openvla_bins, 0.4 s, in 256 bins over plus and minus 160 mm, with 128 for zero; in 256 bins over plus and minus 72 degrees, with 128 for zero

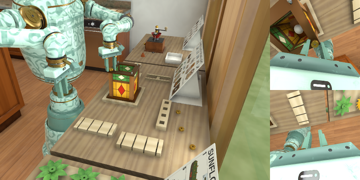R -281 11 798, -2 85 52, -26 50 -83, 24. L -131 -119 1111, -2 86 51, -83 27 -49, 33. Base. Camera 1468, 3 -86 -51

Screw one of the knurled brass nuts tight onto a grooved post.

128 128 128 128 128 128 55 128 128 128 129 53 84 77 128 128 128
